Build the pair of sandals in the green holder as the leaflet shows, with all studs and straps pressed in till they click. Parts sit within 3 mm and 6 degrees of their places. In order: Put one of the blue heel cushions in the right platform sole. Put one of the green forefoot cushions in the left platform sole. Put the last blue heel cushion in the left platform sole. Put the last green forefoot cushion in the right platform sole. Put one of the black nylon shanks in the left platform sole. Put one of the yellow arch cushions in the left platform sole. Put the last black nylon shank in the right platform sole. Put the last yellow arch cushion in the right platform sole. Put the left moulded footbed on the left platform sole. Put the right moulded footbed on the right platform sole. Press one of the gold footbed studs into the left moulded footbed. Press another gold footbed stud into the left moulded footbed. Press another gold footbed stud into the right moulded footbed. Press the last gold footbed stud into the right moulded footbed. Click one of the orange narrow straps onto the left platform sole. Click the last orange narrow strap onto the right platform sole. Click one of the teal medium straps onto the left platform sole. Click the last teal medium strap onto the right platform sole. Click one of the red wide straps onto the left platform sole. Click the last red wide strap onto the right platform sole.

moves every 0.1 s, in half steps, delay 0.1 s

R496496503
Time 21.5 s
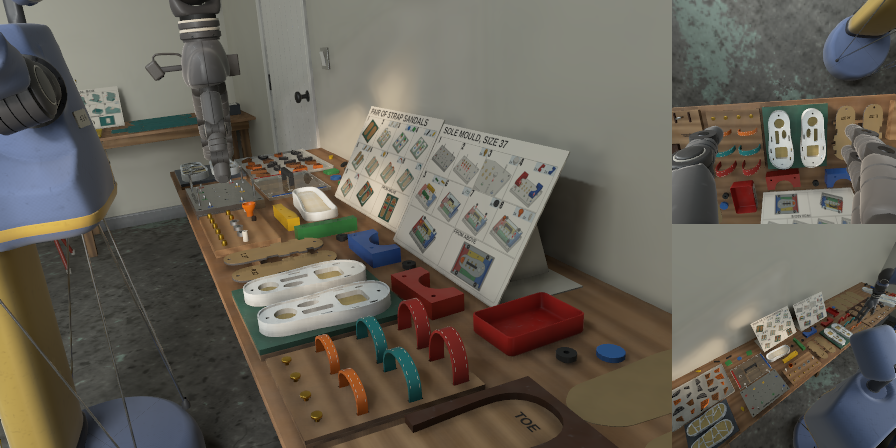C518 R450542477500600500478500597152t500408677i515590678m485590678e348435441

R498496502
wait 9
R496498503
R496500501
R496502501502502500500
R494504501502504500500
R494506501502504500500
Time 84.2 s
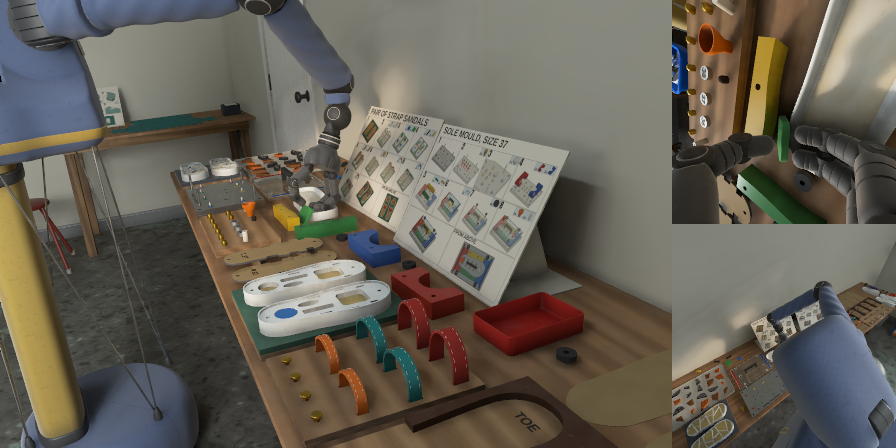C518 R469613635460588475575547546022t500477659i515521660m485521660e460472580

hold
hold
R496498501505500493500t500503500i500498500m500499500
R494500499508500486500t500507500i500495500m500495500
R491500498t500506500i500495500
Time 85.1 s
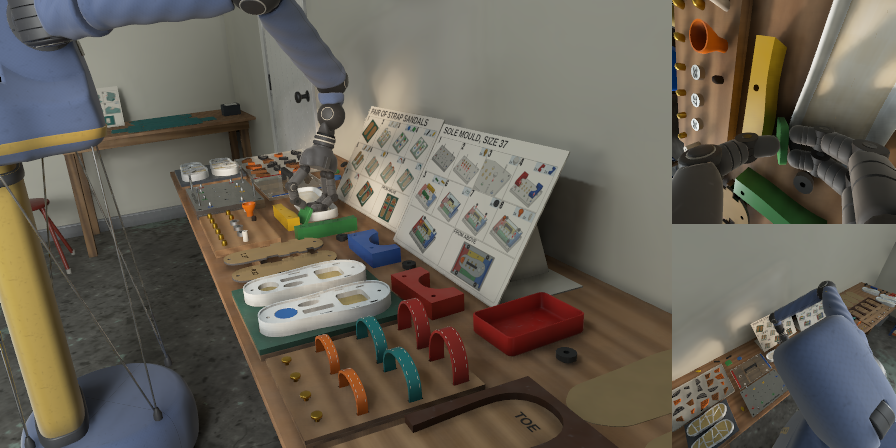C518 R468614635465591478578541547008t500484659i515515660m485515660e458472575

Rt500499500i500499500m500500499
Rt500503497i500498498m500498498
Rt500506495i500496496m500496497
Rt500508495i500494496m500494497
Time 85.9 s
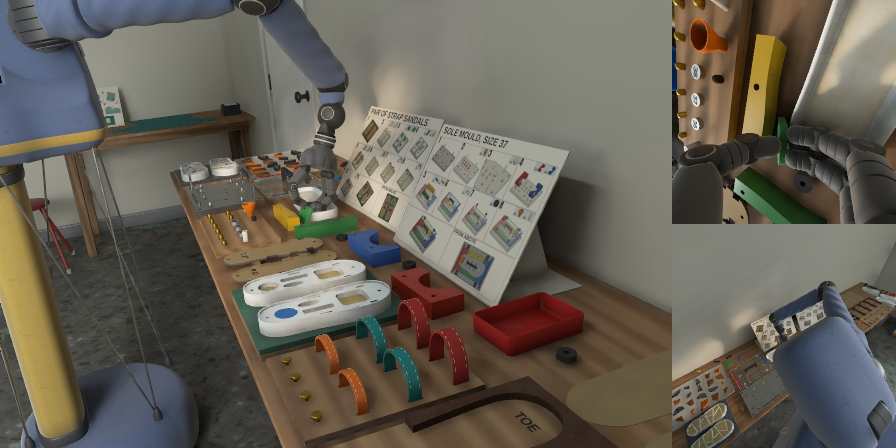C518 R468613635465591478578541547005t500485658i515512659m485512659e458472575

R505442505t500508496m500494498
R502436498500500500500
R493448471500502500500
R479470441500504500500
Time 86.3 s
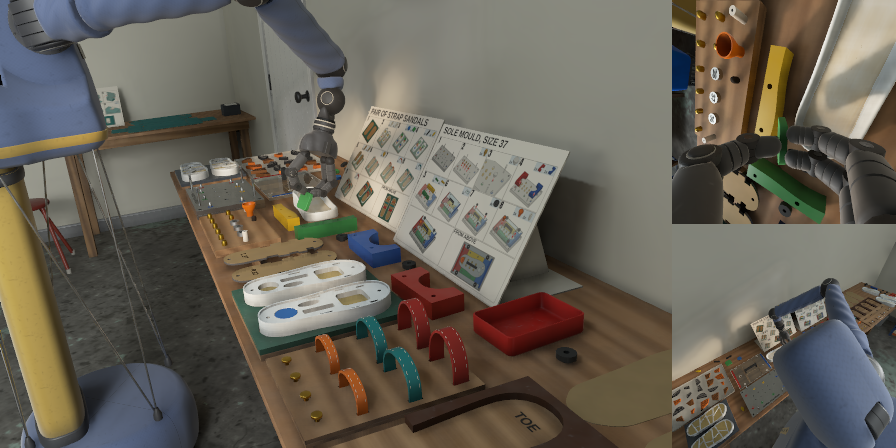C518 R469602634466592479578540548004t500485658i515512660m485512659e456467571

R474488424500506498500e465500423
R471494422500508498500e464500427
R472496424500508500500e462504428
R472496426500508500500e461504430
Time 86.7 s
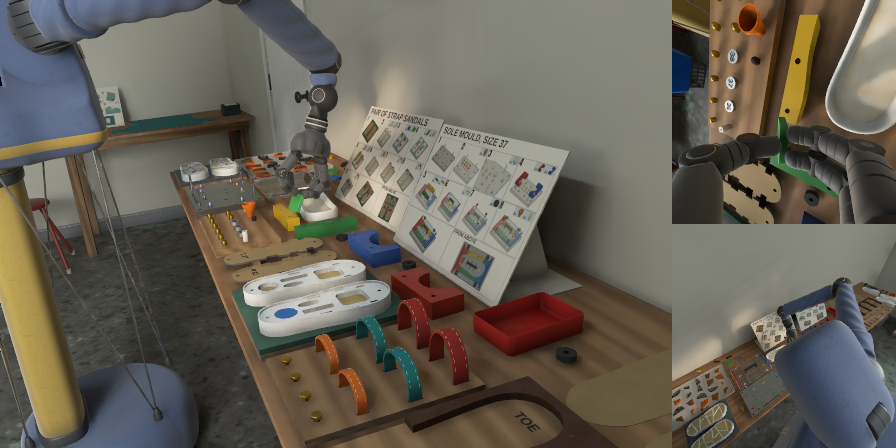C518 R464600619466592481581539544004t500485658i515512660m485512659e449466555

R470498424500506500500
R472496424500506498500
R471498422500508498500
R472498424500508500500
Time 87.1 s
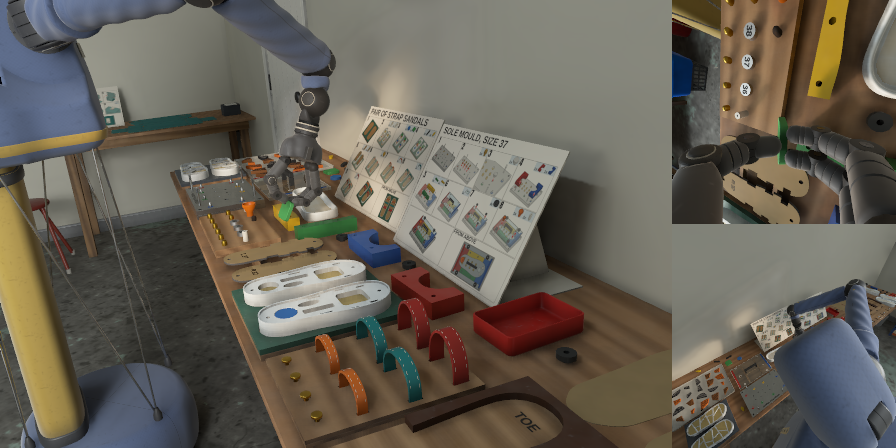C518 R459600602466592483583538540004t500485658i515512660m485512659e439467539

R470496424500506500500
R470496424500506500500
R472498424500508498500
R472498426498508498500e443508445
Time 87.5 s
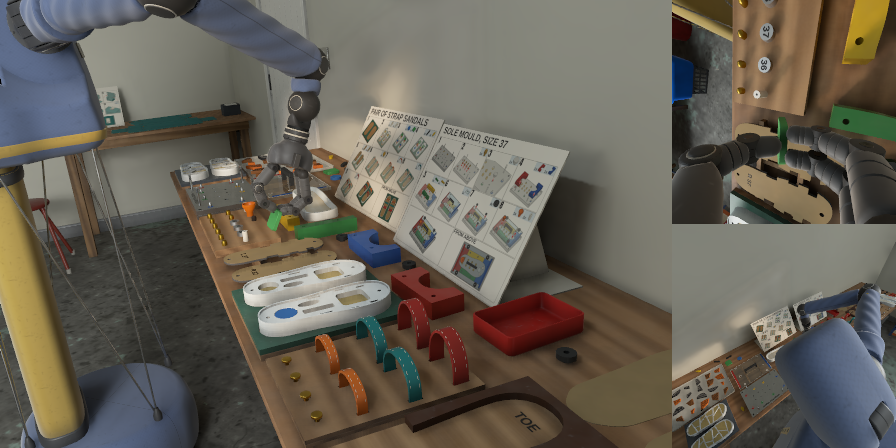C518 R453600586465593486586537536004t500485658i515512660m485512659e427471523

R475504429498506500500e454502458
R479512441500504500500e459508465
R485518462
R490520481
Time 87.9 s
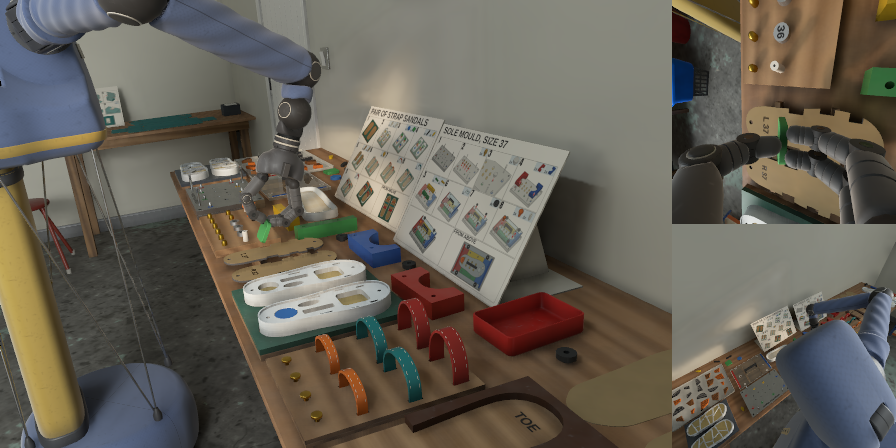C518 R449602572465593488587537532004t500485658i515512660m485512659e415473512

R495512495
hold
hold
hold
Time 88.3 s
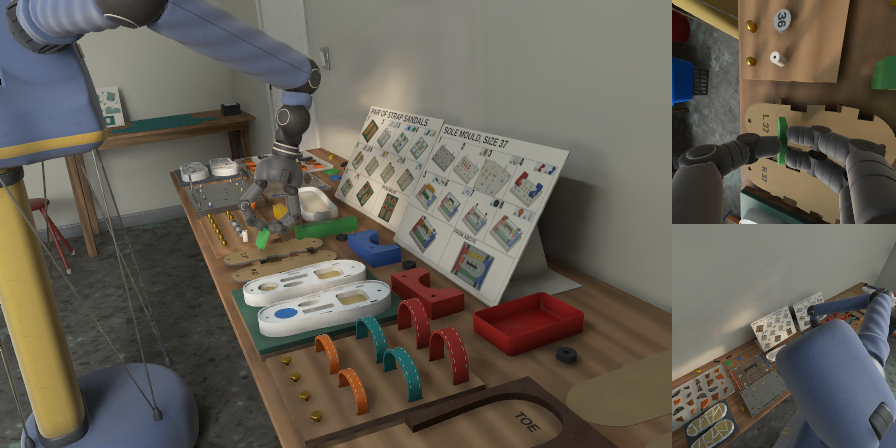C518 R448605570465593487587537532004t500485658i515512660m485512659e414474511

hold
hold
R498500502
R498504502e505510503
R498506500
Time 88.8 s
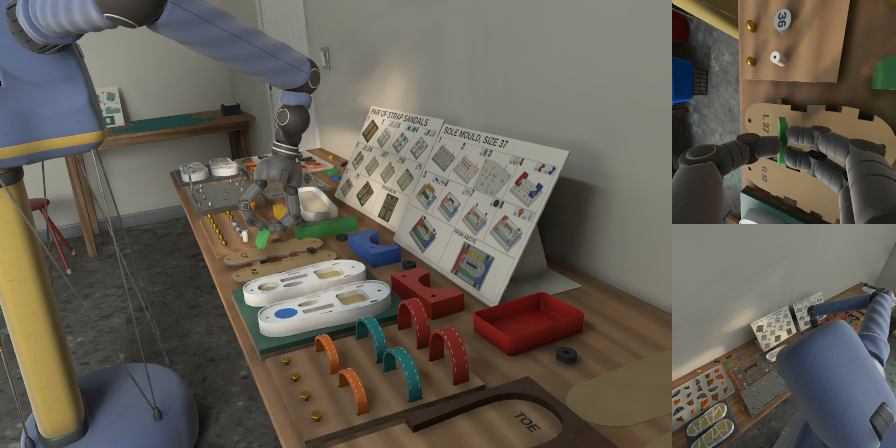C518 R448605570465593487587537532004t500485658i515512660m485512659e414474511

R496506499
R496504501
R496504503
R498504502
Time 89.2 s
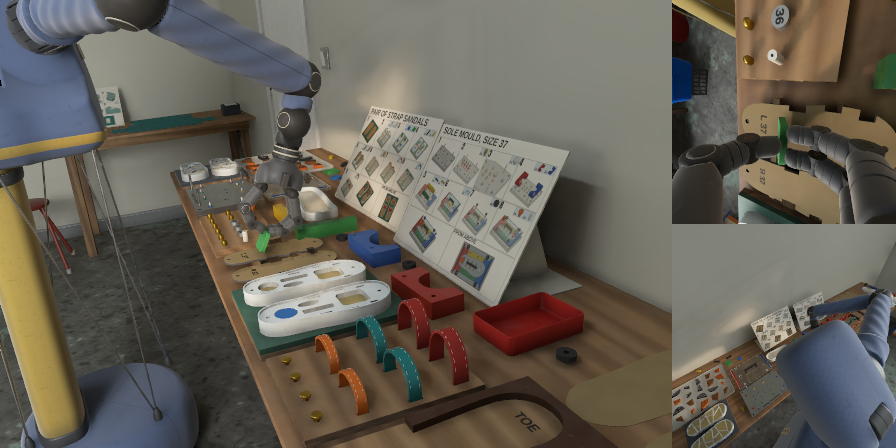C518 R448607570465593487587537532004t500485658i515512660m485512659e414475511

R498504500
hold
hold
hold
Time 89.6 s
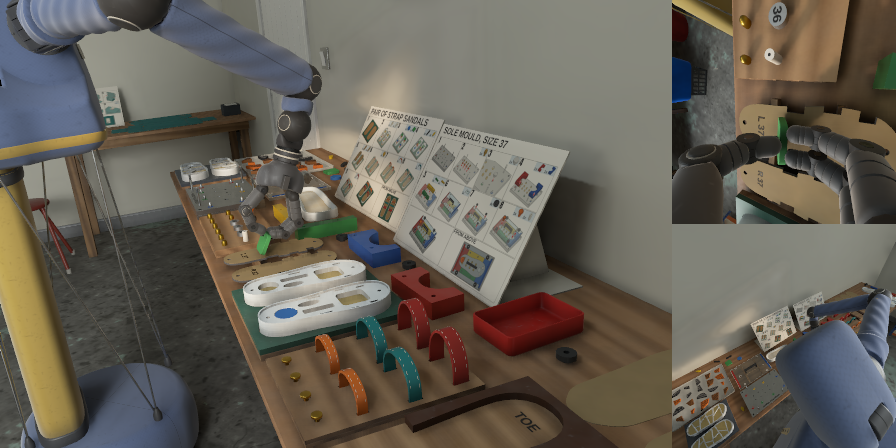C518 R449608570465593487587537532004t500485658i515512660m485512659e415475512

hold
hold
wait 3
R496502501500500498500t500504498i500496498m500496498
R496508501501500494500t500501500i500499500m500499500
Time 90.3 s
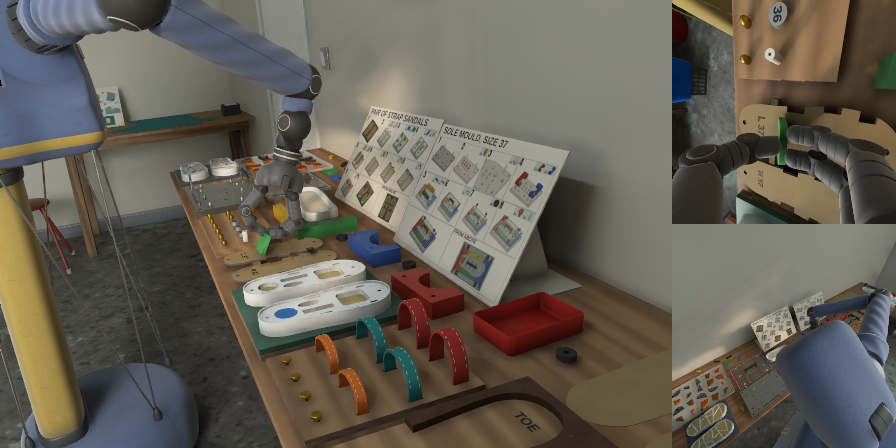C518 R448608570465593487587537532004t500485658i515512660m485512659e415475512

R496512501504500489500t500499500i500501500m500501500e474520478
R496518501507500482500t500498500i500503500m500503500
R496520499510500476500t500497500i500504500m500504500
R494516501509500474500t500494500i500507500m500506500e432518454
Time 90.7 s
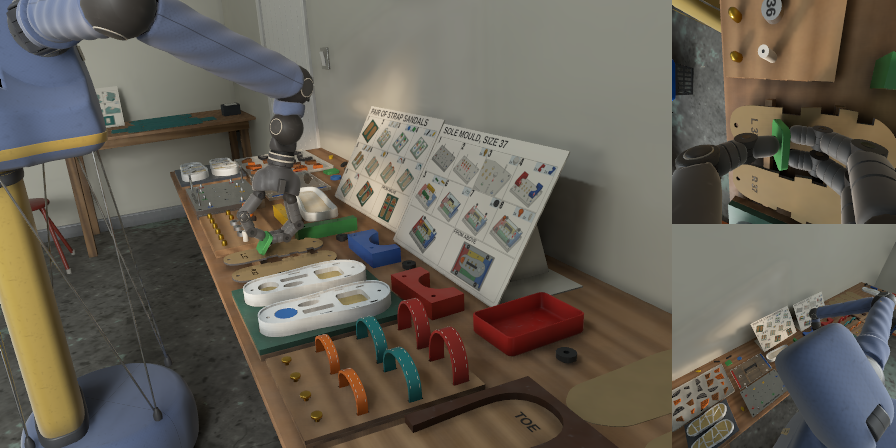C518 R449611570474596490590528533010t500482658i515515660m485515660e410479508

R494514501509500474500t500485500i500516500m500515500e433516456
R496512501509500474500t500477502i500523504m500523504
R496512499509500474500t500480508i500519508m500520508
R496508499508500478500t500490507
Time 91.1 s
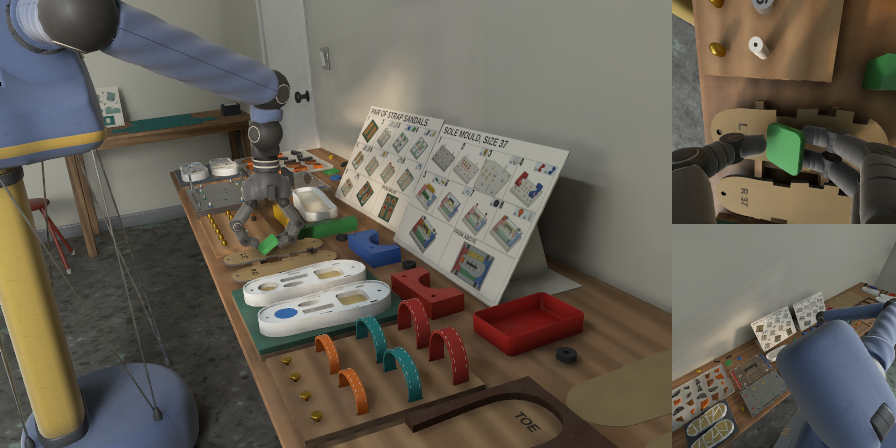C518 R449615570492600497593509535046t500464660i515533663m485533662e396482499

R498504500506502487500t500498505m500504504e470492481
R503504504i500505504m500504504
R505502505t500500501i500505503
R507500505t500501500i500505503m500504503
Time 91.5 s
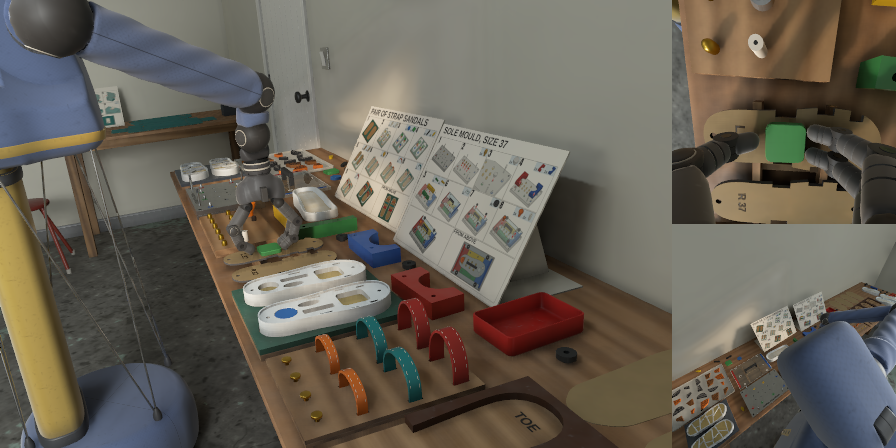C518 R449615570500600500594500534057t500458666i515537667m485538667e388483495

R507498503i500505502
R507494503t500502499i500505502m500505502
R505492503500500500500t500500501i500505502
R505492505
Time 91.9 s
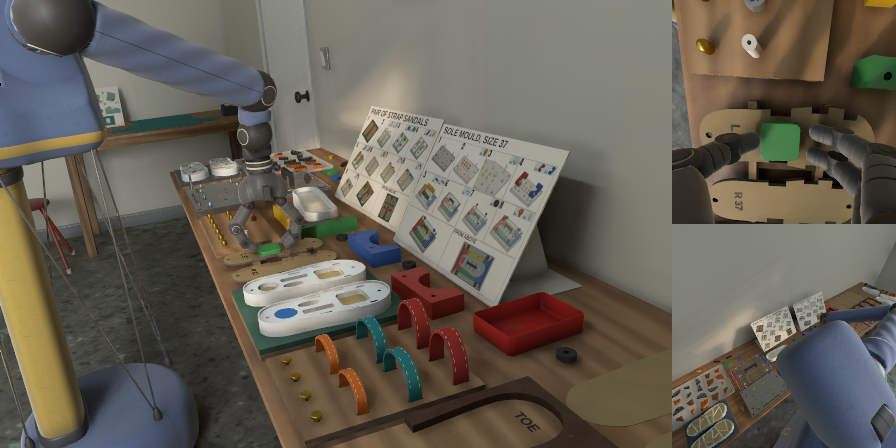C518 R450615571500600500594500534059t500460666i515541669m485541670e389483495

R505492503i500500499
R503494504i500498499m500498499
Ri500497498
R498498500i500498499
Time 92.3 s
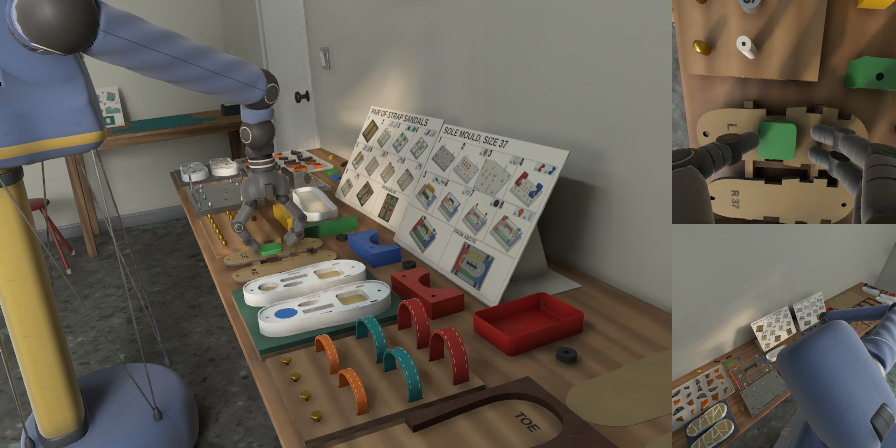C518 R451614572500600500594500534061t500459667i515542669m485542670e390483495

Rm500499499
hold
hold
R493496497500498498500
R491496494
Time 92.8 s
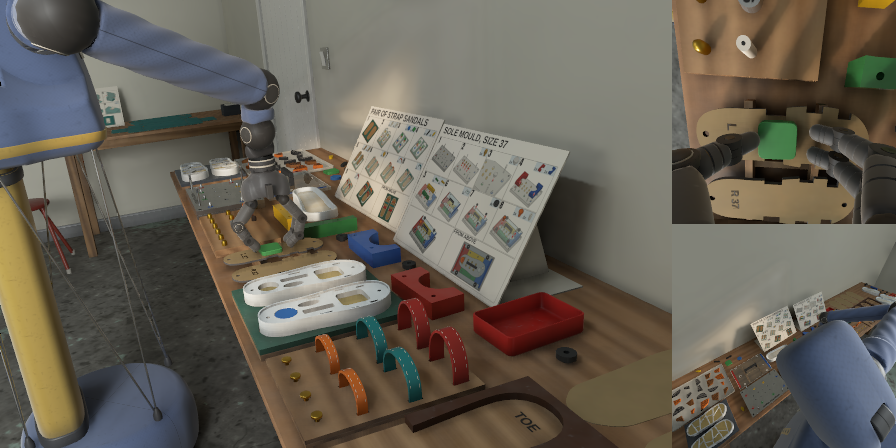C518 R451614571500600500594500534059t500459667i515540668m485540668e390483495

R488496492500496500500
R491498494
R493500497
R496502499
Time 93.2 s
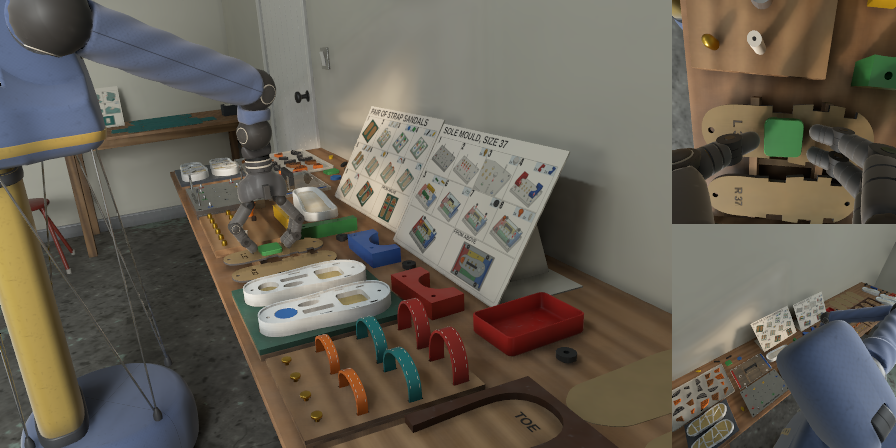C518 R450614570500600500593500536059t500459667i515540668m485540668e387483494

R498502500
R498502500
R498502500
R498496500
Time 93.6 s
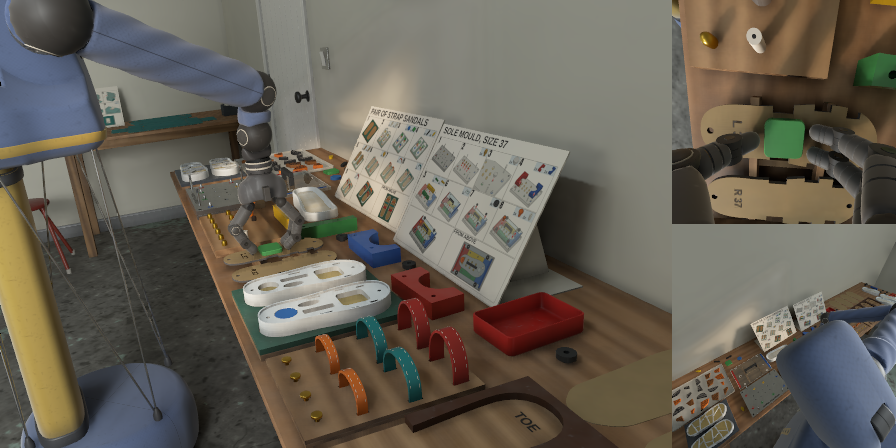C518 R450615570500600500593500536059t500459667i515540668m485540668e388483494

hold
hold
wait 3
R498500502t500503495i500495492m500495492
R498502502t500504494
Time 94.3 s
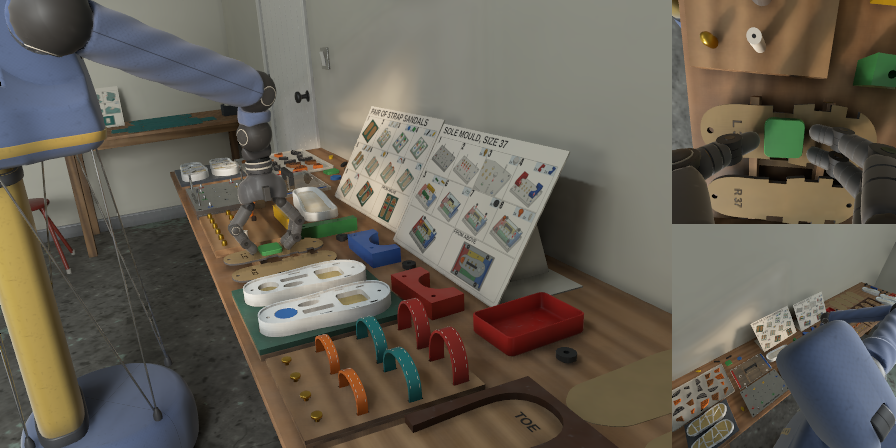C518 R450615570500600500593500536059t500459667i515540668m485540668e388483494

R498500502t500504494i500495493m500495493
Ri500495498m500496498
Rt500501497i500495499m500495499
Rt500502499i500495500m500495500
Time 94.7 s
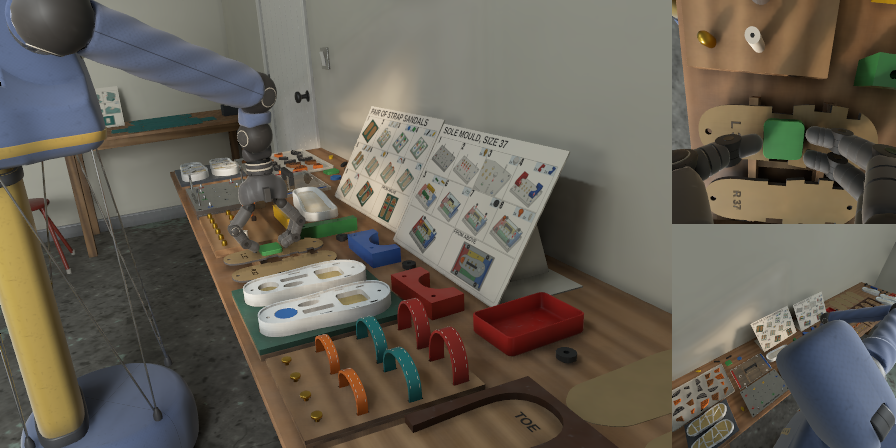C518 R450615570500600500593500536048t500463660i515534660m485534660e388483495

Rt500503499i500495500m500495500
Rt500504500i500495500m500495500
Ri500495500m500495500
Rt500502500i500498499m500498499
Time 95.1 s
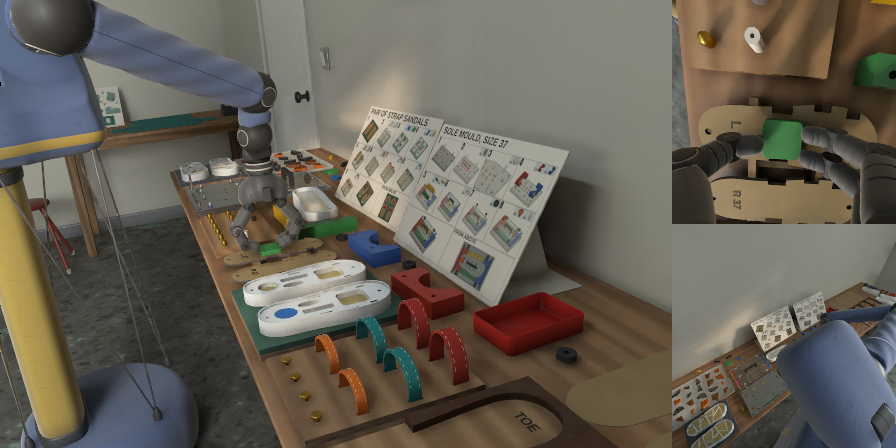C518 R450615570500600500593500536041t500465659i515528661m485528661e388483495

Rt500506498i500495497m500495497
Rt500509497i500493496m500493496
R496496501i500493497m500493497
R496484501t500509496
R498468500
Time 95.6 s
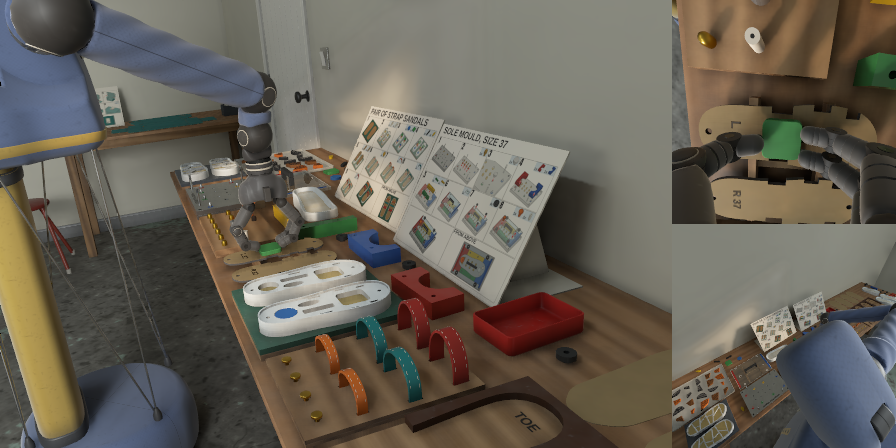C518 R450615570500600500593500536040t500465659i515528660m485528660e388483495

R502448498
R506436491500496500500
R520440468498478500500
R535452445498456500500
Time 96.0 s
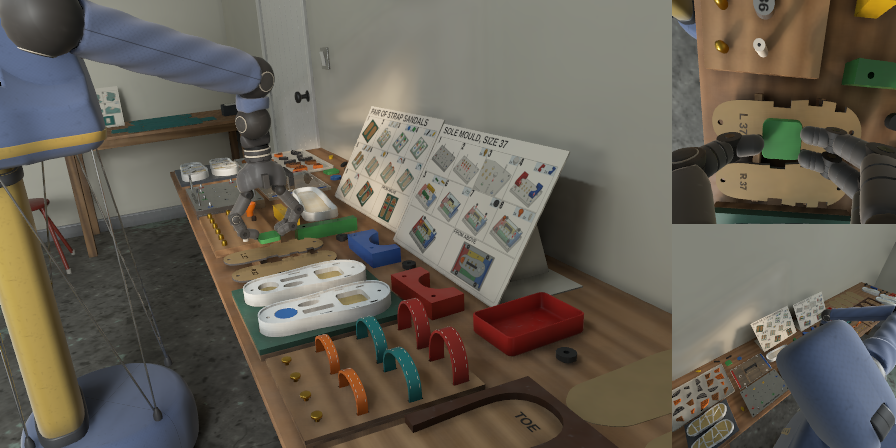C518 R451606569500600500593499537040t500465659i515528660m485528660e384483492

R546472430500438500500e480508493
R549488426498430500500e487506494
R551496423498428500500e496504499
R549498424498426500500
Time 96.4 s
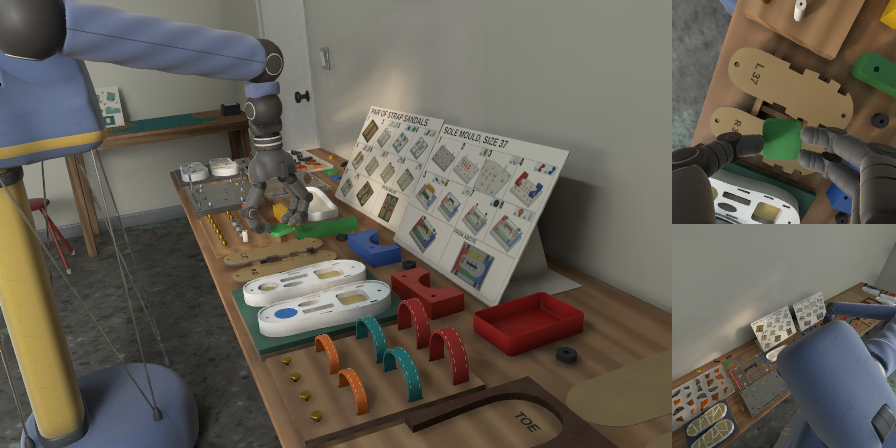C518 R460600555500600501570499571040t500465659i515528660m485528660e379484490

R549496424498426500500
R547496424498428500500
R549496424500428498500
R549498424498428498500
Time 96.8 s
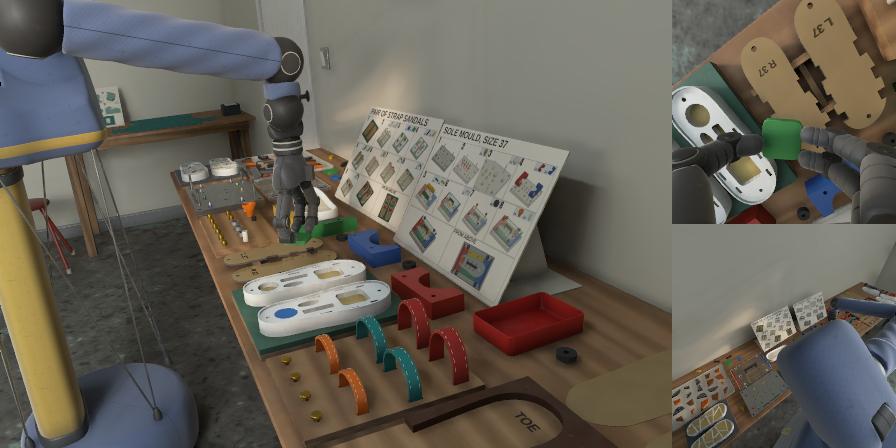C518 R471600539499600501524500597040t500465659i515528660m485528660e380483491

R547500426498430498500e522500510
R543506433498436498500
R531518449498458498500
R520528468
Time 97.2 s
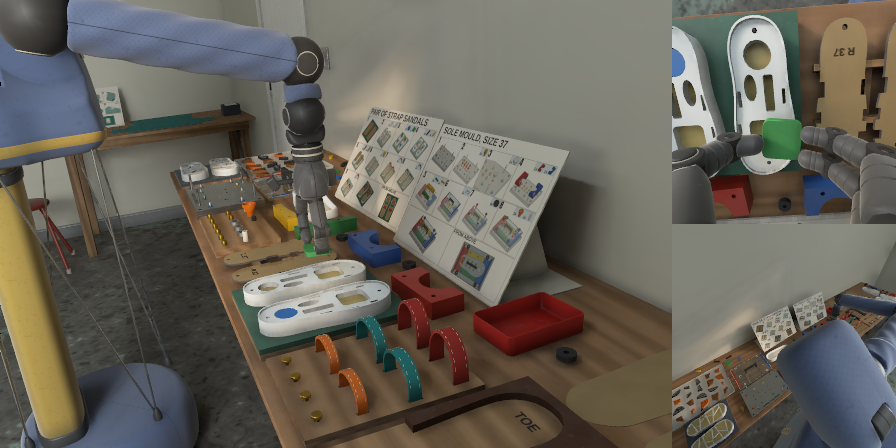C518 R482601523499600501473499596040t500465659i515528660m485528660e383482492

R507528484
R500522498
R496510503500500498500
hold
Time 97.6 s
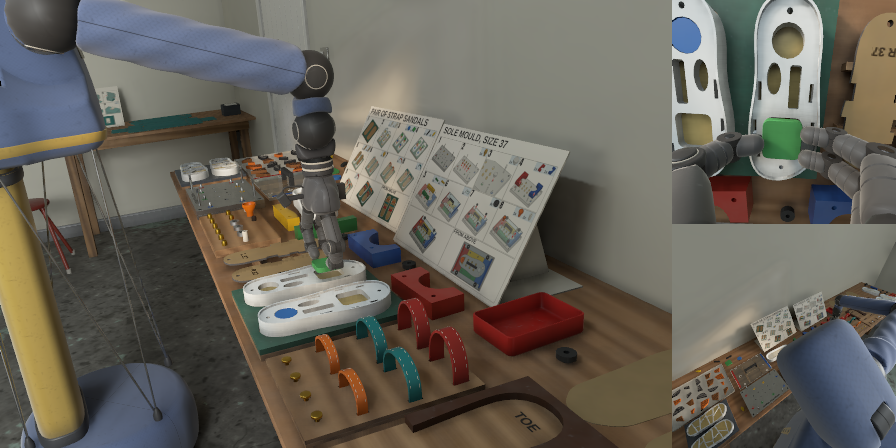C518 R485607518499600500466500594040t500465659i515528660m485528660e387481494

hold
hold
hold
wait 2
R498494502
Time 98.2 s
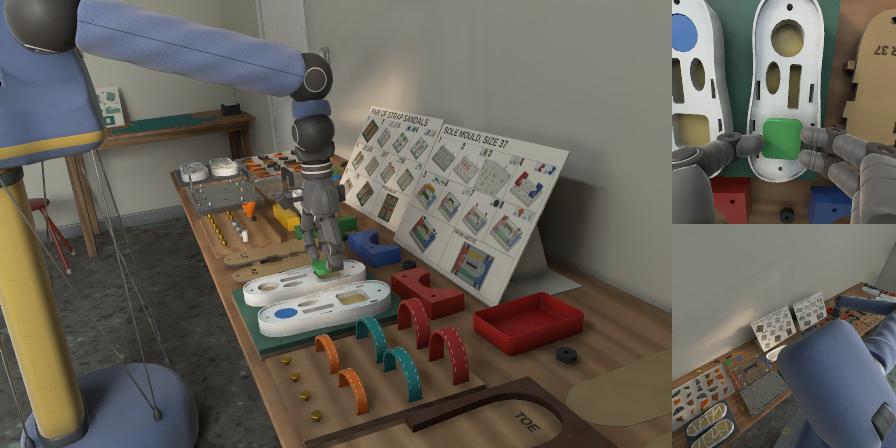C518 R485608519500600500466500594040t500465659i515528660m485528660e387481494

hold
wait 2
R498498500
R502500502
R505504503500498500500
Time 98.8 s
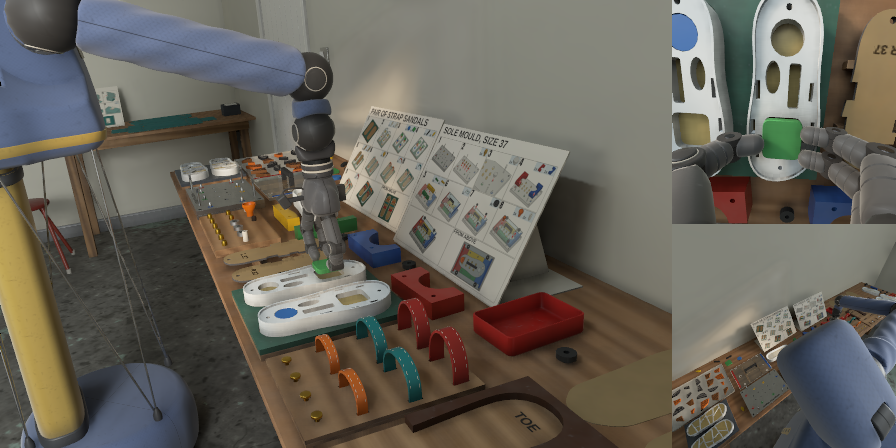C518 R485607519500600500466500594040t500465659i515528660m485528660e387481494

R505506503
R500506502
R498506500
R498504498
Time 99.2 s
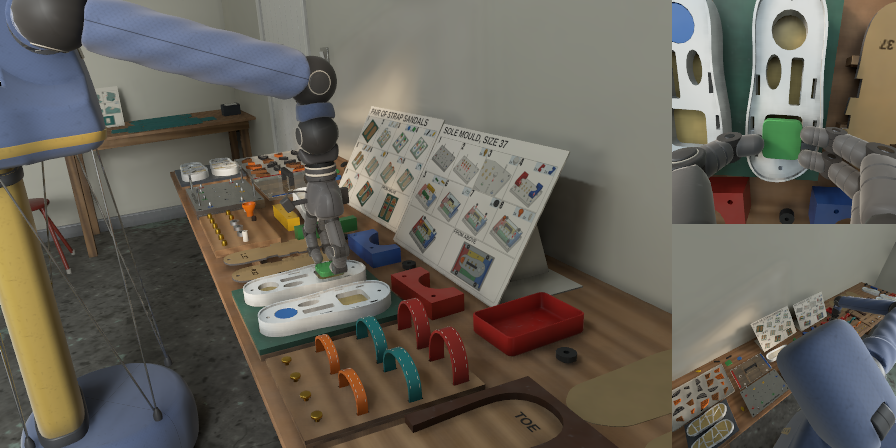C518 R486609519500600500466500594040t500465659i515528660m485528660e389481495

R498502500
R497502505
R495502505
hold
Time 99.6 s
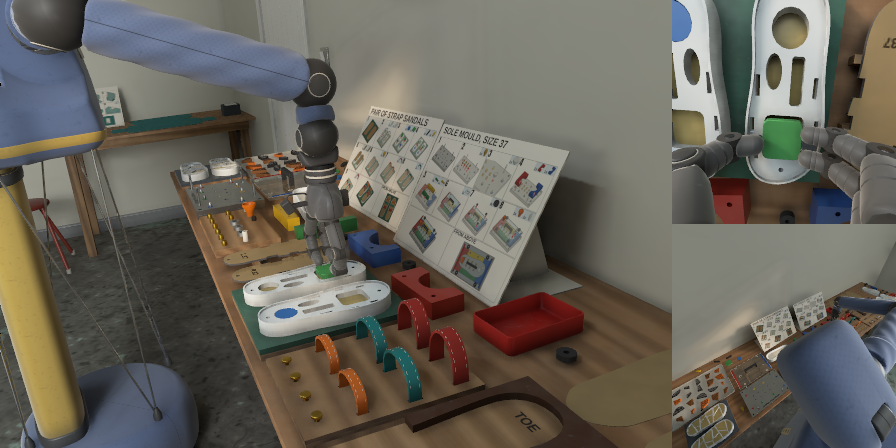C518 R486610519500600500466500594040t500465659i515528660m485528660e389481495

R494500499
R491498498t500509495m500493498
Rt500511495i500496499m500490498
R494500501
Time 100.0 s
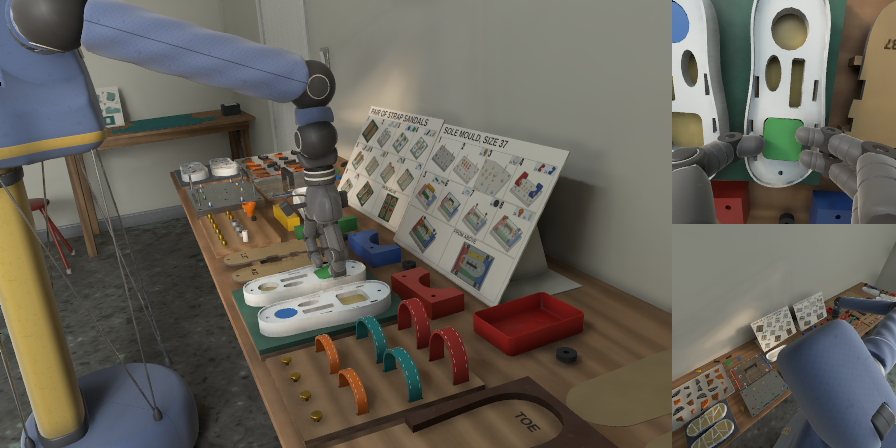C518 R486611519500600500466500594036t500467658i515522658m485529660e389481495

Ri500497500m500488497
R498504502
R498506502
R496496501
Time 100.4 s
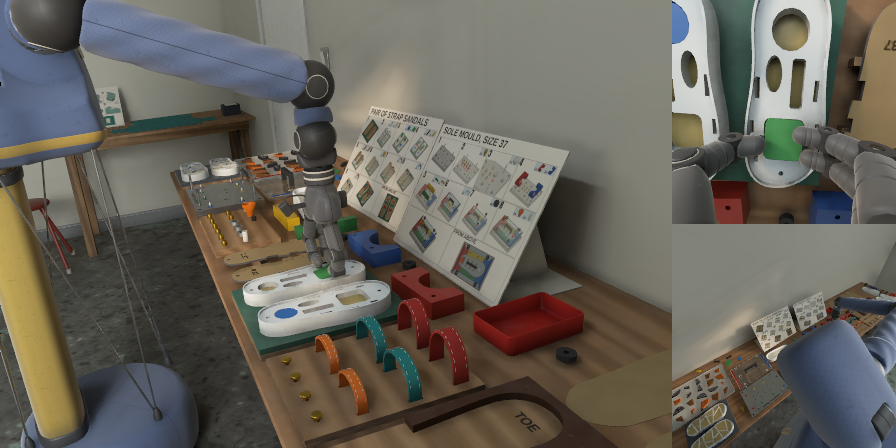C518 R486611519500600500465500594034t500467658i515519657m485530661e389481495

hold
hold
hold
hold
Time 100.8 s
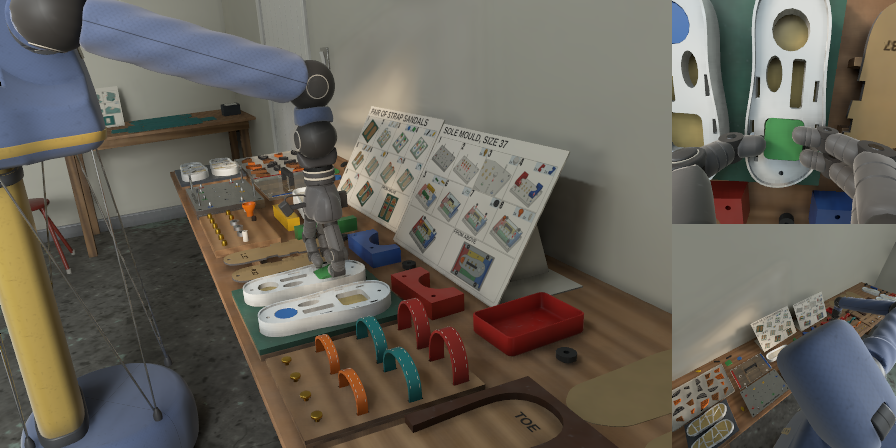C518 R486611519500600500465500594034t500468658i515518657m485530661e388481495

R496498501
Rt500509496m500487495
R497500505
R497502507
R497502505498502498500
R494500503
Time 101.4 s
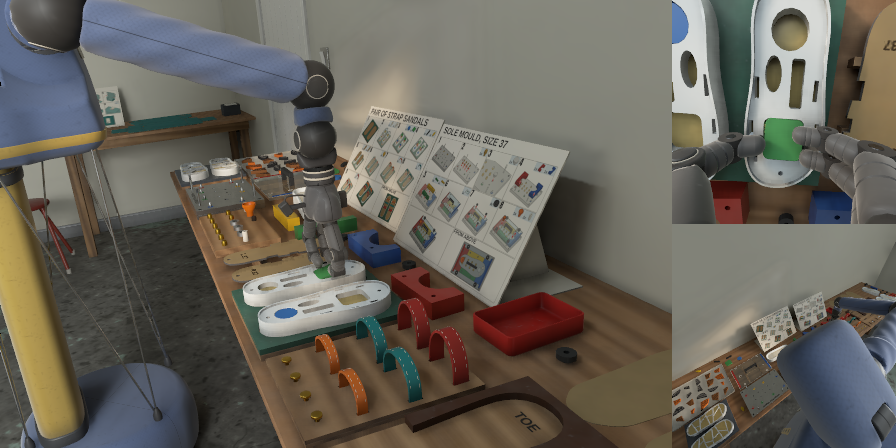C518 R486611519500600500465500594034t500467658i515518657m485529661e388481495

R494500501
R494500499
R496500499
R498500498
R500500498
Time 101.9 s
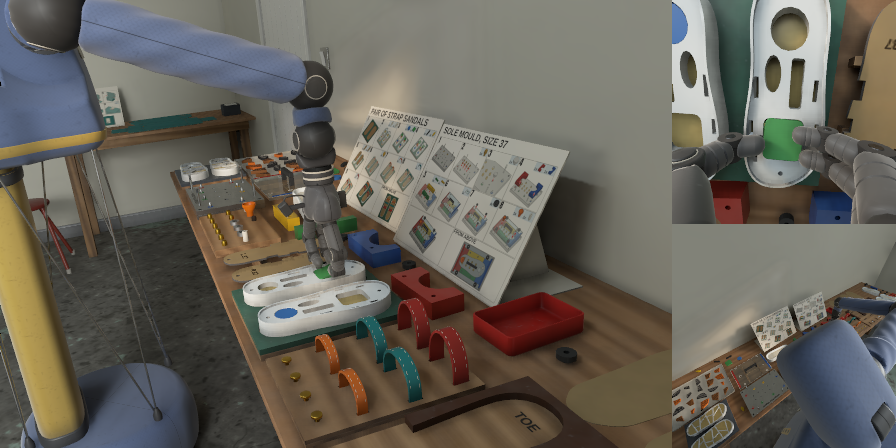C518 R486611519501600500466501594035t500467658i515518657m485529660e388481494

R500500500
R500500502
R498500502500500500500
hold
R496500501
